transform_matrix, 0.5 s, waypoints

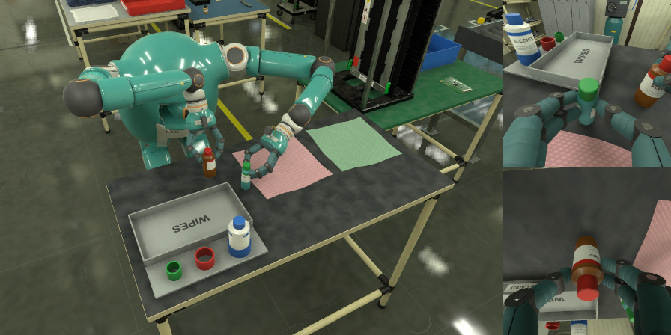R 415 -6 79, 34 1 -94, -1 100 0, 35, tips 0 -27 146, 12 25 147, -12 24 147. L 519 88 63, 24 -85 -47, -96 -26 -1, 18, tips 0 18 145, 12 -19 147, -12 -15 146. Base. Camera 1265 -288 798, -67 34 -66, 45 89 1
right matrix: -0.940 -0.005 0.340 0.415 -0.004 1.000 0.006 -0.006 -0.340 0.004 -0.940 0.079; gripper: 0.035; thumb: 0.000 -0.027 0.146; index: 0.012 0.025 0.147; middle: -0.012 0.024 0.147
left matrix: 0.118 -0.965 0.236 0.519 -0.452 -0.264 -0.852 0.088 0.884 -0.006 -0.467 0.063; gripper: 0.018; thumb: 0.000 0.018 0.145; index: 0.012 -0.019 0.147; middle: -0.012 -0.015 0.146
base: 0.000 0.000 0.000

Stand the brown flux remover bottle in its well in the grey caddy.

right matrix: -0.941 -0.004 0.338 0.415 -0.005 1.000 -0.003 -0.006 -0.338 -0.004 -0.941 0.080; gripper: 0.016; thumb: 0.000 -0.006 0.139; index: 0.012 0.010 0.143; middle: -0.012 0.011 0.143
left matrix: 0.118 -0.965 0.236 0.519 -0.452 -0.263 -0.852 0.088 0.884 -0.006 -0.467 0.063; gripper: 0.004; thumb: 0.000 0.001 0.138; index: 0.012 -0.002 0.140; middle: -0.012 -0.003 0.141
